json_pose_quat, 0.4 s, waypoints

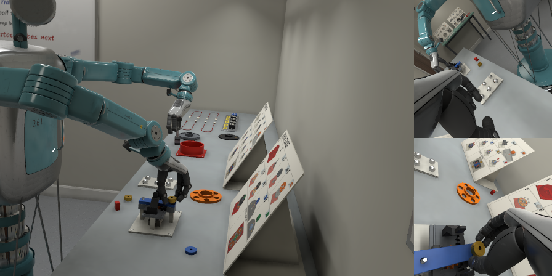R 555 -84 82, 0 -1 -100, 71 71 -1, 27, tips 15 25 124, 23 68 126, 6 68 125. L 469 397 146, 0 0 -100, 18 98 0, 20, tips 17 -22 106, 17 -72 107, 6 -43 74. Base. Camera 733 -1152 533, -8 97 -24, 99 10 7
{"right": {"position": [0.555, -0.084, 0.082], "rotation": [0.001, -0.382, -0.924, 0.003], "gripper": 0.027, "thumb": [0.015, 0.025, 0.124], "index": [0.023, 0.068, 0.126], "middle": [0.006, 0.068, 0.125]}, "left": {"position": [0.469, 0.397, 0.146], "rotation": [0.001, -0.089, -0.996, 0.001], "gripper": 0.020, "thumb": [0.017, -0.022, 0.106], "index": [0.017, -0.072, 0.107], "middle": [0.006, -0.043, 0.074]}, "base": [0.000, 0.000, 0.000]}

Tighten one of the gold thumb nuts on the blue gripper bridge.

{"right": {"rotation": [0.002, -0.383, -0.924, 0.003], "gripper": 0.018, "thumb": [0.015, 0.030, 0.124], "index": [0.023, 0.063, 0.126], "middle": [0.006, 0.064, 0.125]}, "left": {"gripper": 0.021, "thumb": [0.017, -0.021, 0.106], "index": [0.016, -0.072, 0.107]}}
